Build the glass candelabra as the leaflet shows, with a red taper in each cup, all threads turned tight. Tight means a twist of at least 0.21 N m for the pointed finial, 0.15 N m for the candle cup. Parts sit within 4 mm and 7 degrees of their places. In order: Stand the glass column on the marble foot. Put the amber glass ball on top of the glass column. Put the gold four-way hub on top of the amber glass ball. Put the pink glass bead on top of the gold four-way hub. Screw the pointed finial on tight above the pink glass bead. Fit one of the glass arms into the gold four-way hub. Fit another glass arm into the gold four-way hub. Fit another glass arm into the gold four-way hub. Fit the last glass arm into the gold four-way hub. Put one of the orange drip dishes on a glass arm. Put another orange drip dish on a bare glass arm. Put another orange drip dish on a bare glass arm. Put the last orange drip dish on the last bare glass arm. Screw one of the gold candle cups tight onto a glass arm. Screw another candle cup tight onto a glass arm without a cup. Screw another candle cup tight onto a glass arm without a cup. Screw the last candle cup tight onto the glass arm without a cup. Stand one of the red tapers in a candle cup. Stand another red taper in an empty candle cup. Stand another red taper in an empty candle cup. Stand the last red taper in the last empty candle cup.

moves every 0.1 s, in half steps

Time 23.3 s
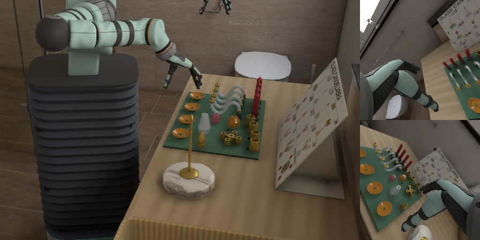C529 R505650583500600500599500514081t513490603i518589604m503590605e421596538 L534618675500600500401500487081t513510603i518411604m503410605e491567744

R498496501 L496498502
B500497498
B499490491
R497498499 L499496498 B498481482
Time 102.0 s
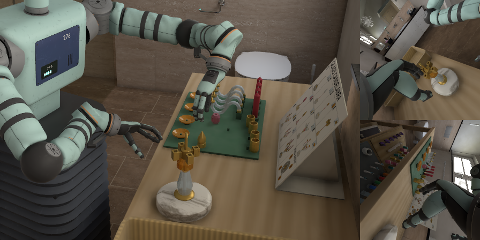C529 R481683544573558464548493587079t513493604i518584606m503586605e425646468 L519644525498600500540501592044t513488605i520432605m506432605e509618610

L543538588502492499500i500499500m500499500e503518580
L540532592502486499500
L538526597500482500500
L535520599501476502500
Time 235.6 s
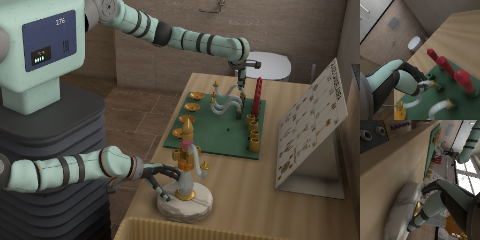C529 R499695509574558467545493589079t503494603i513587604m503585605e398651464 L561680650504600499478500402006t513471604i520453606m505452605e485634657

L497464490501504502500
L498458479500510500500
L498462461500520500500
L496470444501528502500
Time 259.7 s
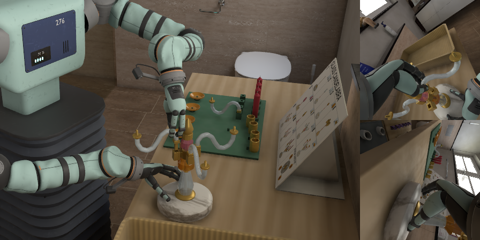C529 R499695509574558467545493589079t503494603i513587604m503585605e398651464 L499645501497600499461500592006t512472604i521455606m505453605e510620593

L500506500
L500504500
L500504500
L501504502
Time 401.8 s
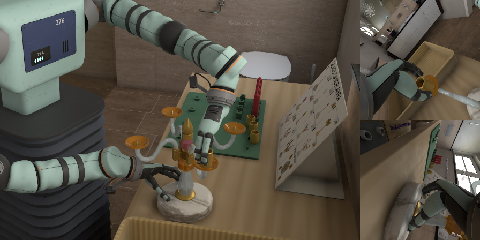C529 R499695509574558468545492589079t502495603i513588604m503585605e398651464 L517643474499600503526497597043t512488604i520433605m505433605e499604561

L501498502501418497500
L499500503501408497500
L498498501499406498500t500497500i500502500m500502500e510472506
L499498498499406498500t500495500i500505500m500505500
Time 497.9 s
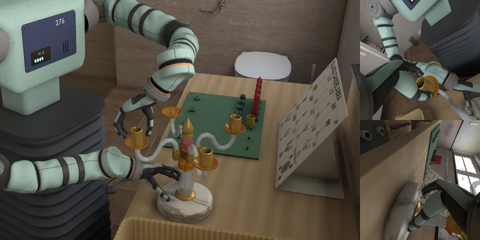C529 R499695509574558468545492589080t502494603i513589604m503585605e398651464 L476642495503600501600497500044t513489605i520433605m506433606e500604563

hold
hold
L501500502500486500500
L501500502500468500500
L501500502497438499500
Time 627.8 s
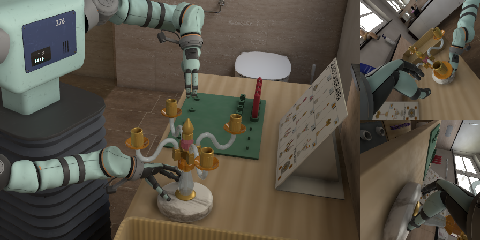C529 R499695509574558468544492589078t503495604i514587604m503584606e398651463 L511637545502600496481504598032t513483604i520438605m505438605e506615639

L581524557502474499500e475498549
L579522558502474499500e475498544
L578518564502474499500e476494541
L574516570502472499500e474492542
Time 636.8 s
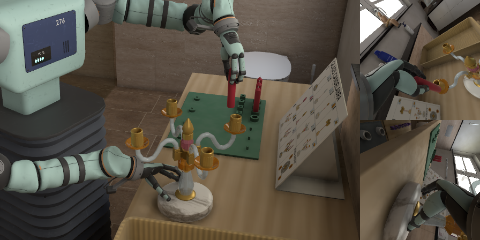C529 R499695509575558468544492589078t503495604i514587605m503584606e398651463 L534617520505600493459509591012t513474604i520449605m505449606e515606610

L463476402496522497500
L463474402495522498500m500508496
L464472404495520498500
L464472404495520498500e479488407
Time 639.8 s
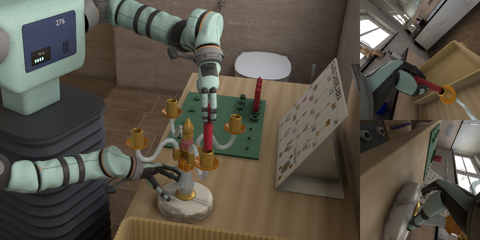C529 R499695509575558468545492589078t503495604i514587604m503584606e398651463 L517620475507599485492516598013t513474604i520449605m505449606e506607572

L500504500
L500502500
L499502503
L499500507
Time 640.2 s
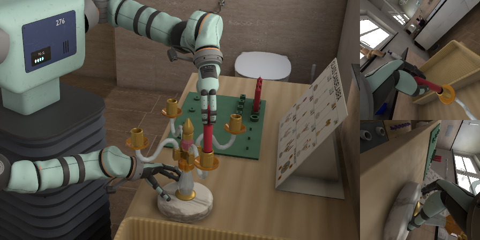C529 R499695509575558468545492589078t503495604i514587604m503584606e398651463 L517621475507599485492516598013t513474604i520449605m505449606e506608573

L499498507
L497498504503500501500
L499500498505500502500
L502502495511500503500
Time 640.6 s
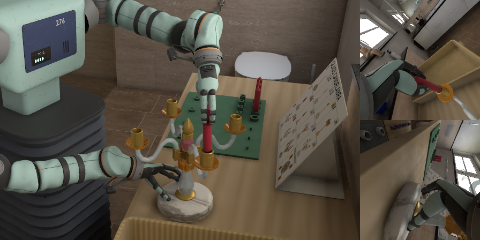C529 R499695509574558468545492589078t503495604i514587604m503584606e398651463 L517621476507599487491514599013t513474604i520449605m505449606e506607572

L504502491513500504500
L503502489513500503500t499489497m500507497
L503502489511500503500t499488497
L502504490511500503500t500486496i499507498m500508497
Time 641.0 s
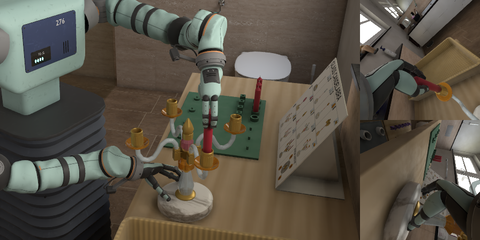C529 R499695509575558468545492589078t503495604i514587604m503584606e398651463 L517623474504600496491504600013t512474604i520449605m505449606e503603567

L503504492510500502500
L502504495505500502500t501485495m500509496
L502506499
L498506501
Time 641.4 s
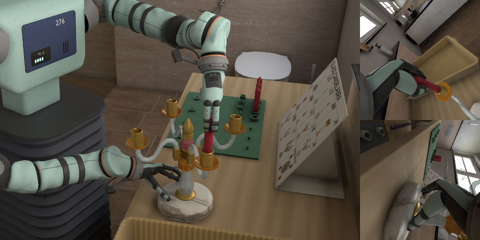C529 R499695509575558468545492589078t503495604i514587604m503584606e398651463 L518624473502600501491499600012t512474604i520449605m505449606e501601564

L499506503
L501506502
L500506500
L498504501
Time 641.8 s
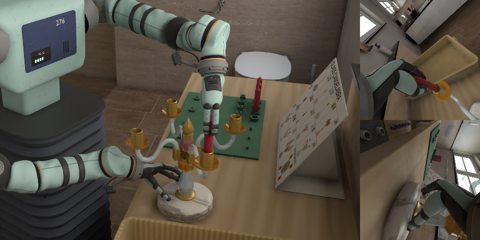C529 R499695509574558468545492589078t503495604i514587604m503584606e398651463 L518626473502600501491499600012t512474604i520449605m505449606e501603564

hold
hold
Lt501487496i499506498m500507497
Lt500495499i500502500m500503499
Lt500501500i500499500m500499500
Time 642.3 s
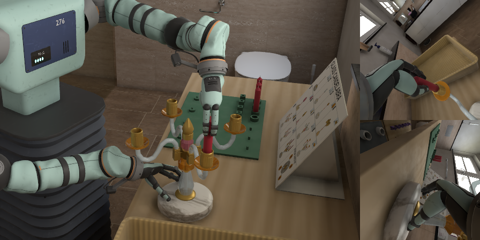C529 R499695509575558468545492589078t503495604i514587604m503584606e398651463 L518626473502600501491500600013t512475605i520449606m505448606e501603564

Lt500501500i500499500m500499500
Lt500502500i500498500m500498500
Lt500502500i500498500m500498500
Lt500504500i500496500m500495500
Lt500505500i500494500m500494500
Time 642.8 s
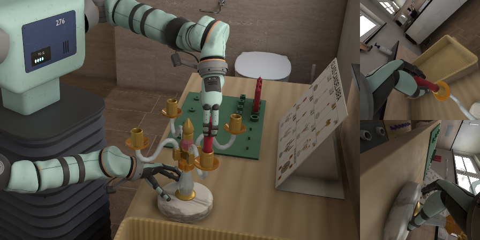C529 R499695509575558468545492589078t503495604i514587604m503584606e398651463 L518626473502600501491499600020t512478605i520446605m505445606e501603564

Lt501503500
Lm500498499
hold
hold
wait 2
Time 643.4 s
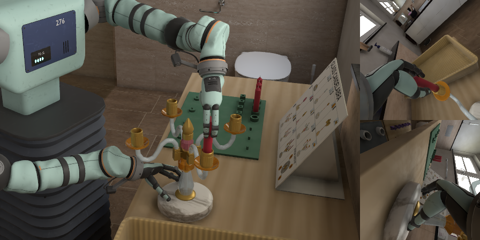C529 R499695509575558468545492589078t503495604i514587604m503584606e398651463 L518626473502600501491499600027t513481605i520441605m505441605e501603564

L500482500
L500464500
L501448502
L503436505t500502500i500498500m500498500
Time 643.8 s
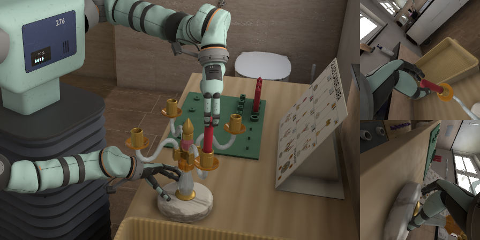C529 R499695509575558468545492589078t503495604i514587604m503584606e398651463 L518618473502600501491499600027t513481605i520441605m505441605e501599563

L518442522500494500500t500504500i500496500m500496500
L539460541500488500500
L558488560500484500500
L569512573501480502500
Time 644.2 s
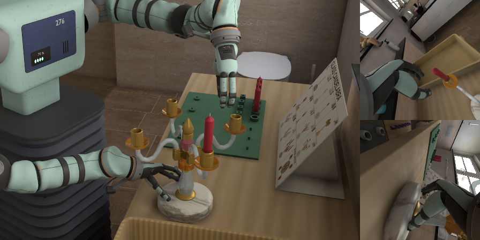C529 R499695509575558468545492589078t503495604i514587604m503584606e398651463 L527612483502600501482500598034t512484605i520437606m505437605e505595569

L570524576501478502500
L570526576500478500500
L570524579500478500500
L566522581501478502500
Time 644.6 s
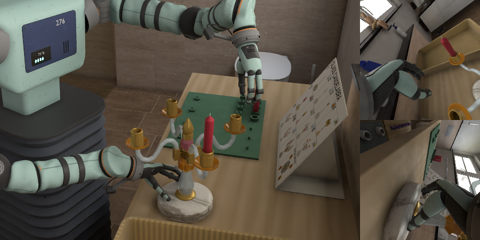C529 R499695509574558468545492589078t503495604i514587604m503584606e398651463 L543618500501600501465500594035t512484605i520437606m505437605e512601584

L563520584501480502500
L560518586500480500500
L556516588500480500500
L554514592502480499500
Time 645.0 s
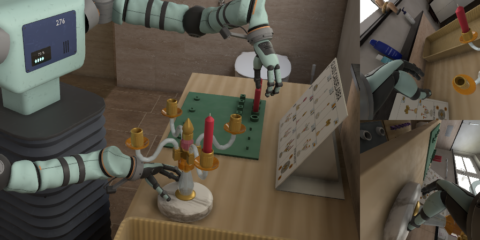C529 R499695509574558468545492589078t503495604i514587604m503584606e398651463 L556622520501600501451500587035t512484605i520437606m505437605e515604599

L548512594502480499500
L544510594500482500500
L542508595500482500500
L539508599501482502500
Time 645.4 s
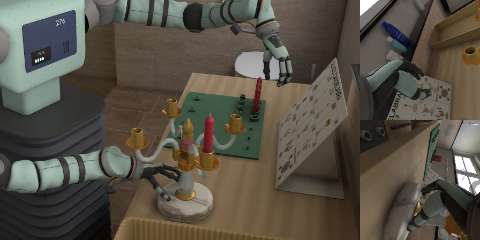C529 R499695509575558468544492589078t503495604i514587604m503584606e398651463 L566625541501600500439500579035t512484605i520437606m505437605e515606615

L535508599501482502500
L533510600500482500500
L531514601500482500500
L527518601500482500500
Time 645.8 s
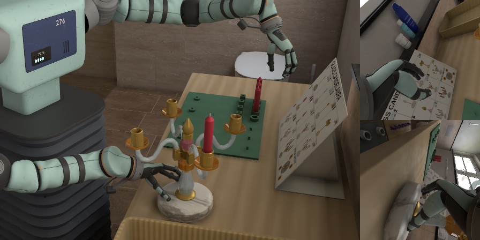C529 R499695509575558468544492589078t503495604i514587604m503584606e398651463 L574628564500600500429500570035t512484605i520437606m505437605e511606630

L520522600502482499500
L515524600503482501500
L511528600501482502500
L507534597500482500500
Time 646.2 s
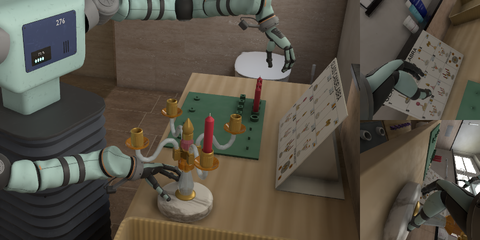C529 R499695509575558468544492589078t503495603i514587605m503584606e398651463 L577634587500600500420500560035t512484605i520437606m505437605e505606645

L503536597500482500500
L498538598500480500500
L496542597500480500500
L492544594501482502500e458504546
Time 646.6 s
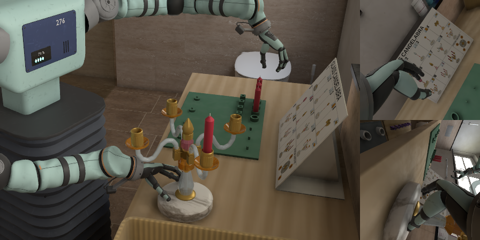C529 R499695509575558468544492589078t503494603i514587605m503584606e398651463 L577644609500600499412500547035t512484605i520437606m505437605e496605658

L489546593501482502500e461500542
L489546593502482499500e462496540
L492544590502484499500
L493544582500484500500
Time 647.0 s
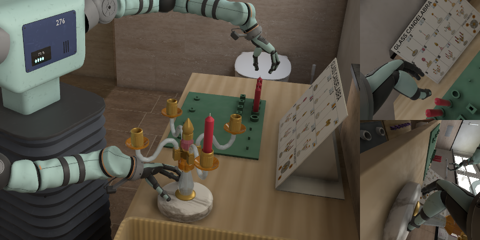C529 R499695509575558468544492589078t503494603i513587605m503584606e398651463 L575654629500600499407501536035t512484605i520437606m505437605e488605667

L494550555500488500500
L496552527
L497542508
L498530501
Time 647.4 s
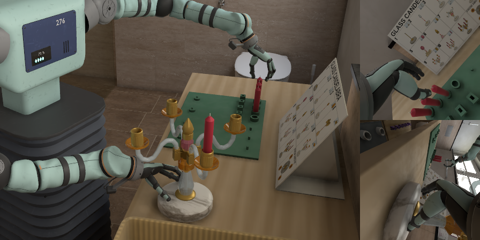C529 R499695509575558468544492589078t503494603i513587605m503584606e398651463 L575665635500600499405501532035t512484605i520437606m505437605e485610668

R498512496 L499516498
hold
R498510496
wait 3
L498496496
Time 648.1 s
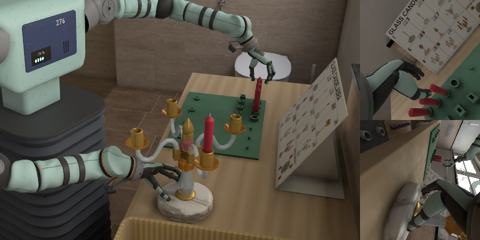C529 R499695509575558468544492589079t503494603i513587605m503584606e398651463 L575666635500600499405500532035t512484605i520437606m505437605e485611668

hold
L496496497
hold
hold
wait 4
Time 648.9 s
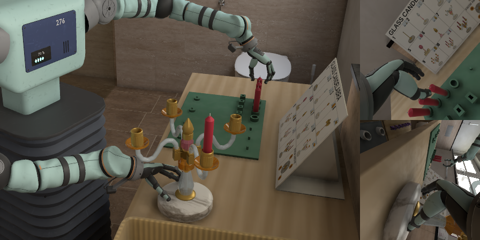C529 R499695509575558468544492589079t503494603i513587605m503584606e398651463 L574666635500600499405500532035t512484605i520437606m505437605e485611668

L500510500501498502500
L498524501
L497534499
L497542499502500499500
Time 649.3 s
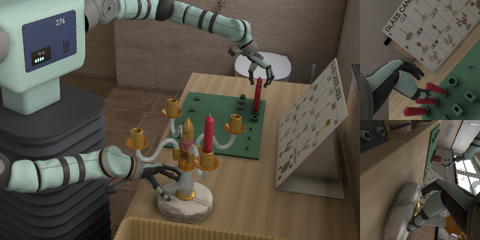C529 R499695509575558468544492589079t503494603i513587605m503584606e398651463 L574671635499600500405500531035t512484605i520437606m505437605e485614667

L499544498
L499542498
L499534498
L499524498
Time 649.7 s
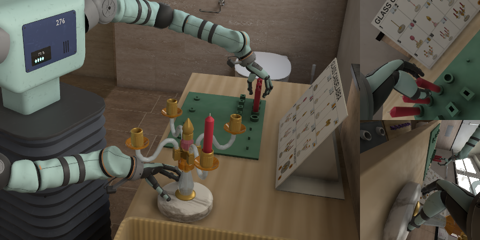C529 R499695509575558468544492589079t503494603i513587605m503584606e398651463 L574681635500600500405499531035t512484605i520437606m505437605e485620665

hold
L497502499
L497498499
Lt500495500i500503500m500502500
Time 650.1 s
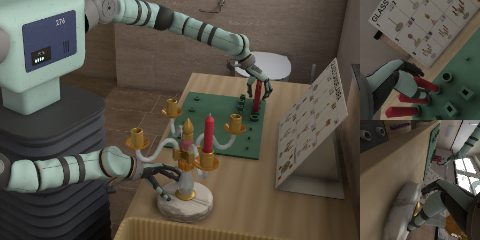C529 R499695509575558468544492589078t503494603i513587605m503584606e398651463 L574683635500600500405500531035t512484605i520437606m505437605e485621664

Lt500493500i500506500m500505500
hold
Lt500494500i500506500m500505500
Lt500495500i500506500m500505500
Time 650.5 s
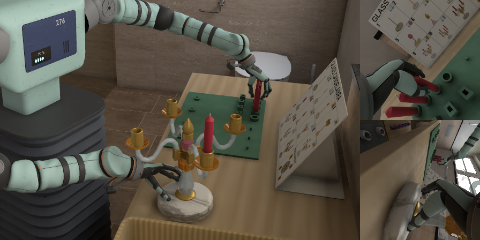C529 R499695509575558468544492589079t503494603i513587605m503584606e398651463 L574683635500600500405500531022t513477605i520443606m505442605e485621664

Lt500496500i500506500m500505500
Lt500495500i500506500m500505500
Lt500499500i500506500m500505500
Lt500498499i499502499m501500500
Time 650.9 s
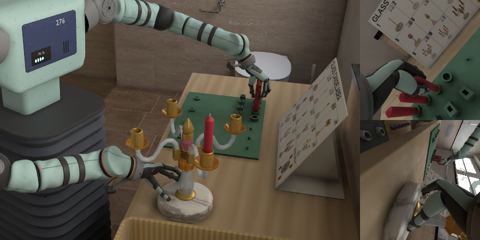C529 R499695509575558468544492589078t503494603i513587605m503584606e398651463 L574683635500600500405500531015t513475605i521449606m505447606e485621664

Lt501491497i499504498m500502498
Lt502484495i499505498m500504498
Lt502483494i499507497m499506497
Lt502485495i498508497
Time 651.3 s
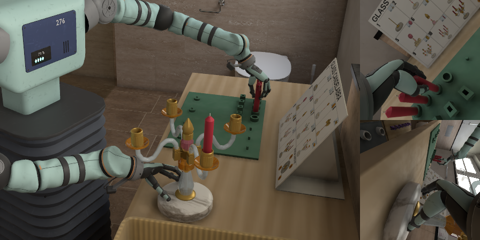C529 R499695509575558468544492589079t503494603i513587605m503584606e398651463 L574683635500600500405500531013t513473604i521449606m505446605e485621664

Lm500507497
hold
Lt501490497i499506498m500505498
hold
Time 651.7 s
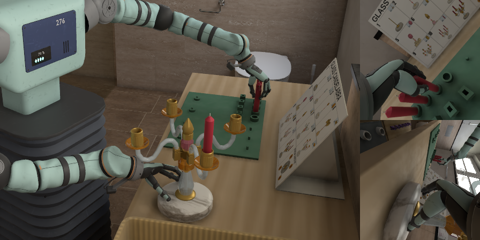C529 R499695509575558468544492589079t503494603i513587605m503584606e398651463 L574683635500600500405500531013t513473604i520449605m505447605e485621664

L499496498
L499490498
L499484498
L500482500
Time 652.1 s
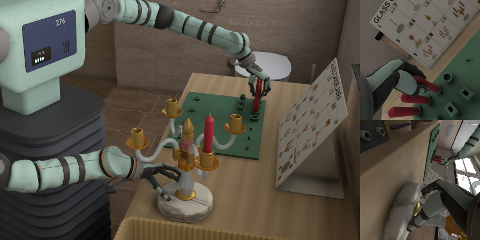C529 R499695509575558468544492589078t503494603i513587605m503584606e398651463 L574681635500600500405500531013t513473604i520449605m505447605e485620665

L500482500
L499482498
L499480498
L498470496
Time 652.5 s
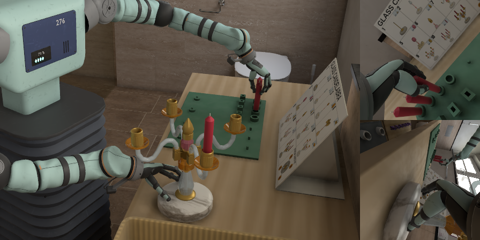C529 R499695509575558468544492589079t503494603i513587605m503584606e398651463 L574677635500600500405500531013t513473604i520449605m505447605e485618666

L496458493
L493450477500504500500
L486444455502510499500
L478440435502514499500
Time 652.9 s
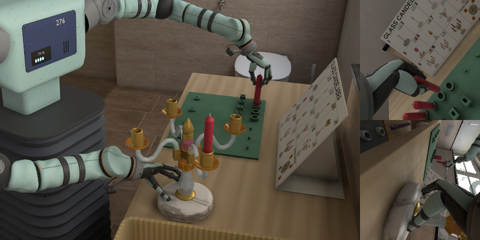C529 R499695509575558468544492589079t503494603i513587605m503584606e398651463 L572666628501600501407500536013t513473604i520449605m505447605e485612668

L474436423502516499500t501488496i499507498m500506498
L474434419502516499500t501486496
L475434416502516499500i499508498m500507498
L473436413501518497500m500507497
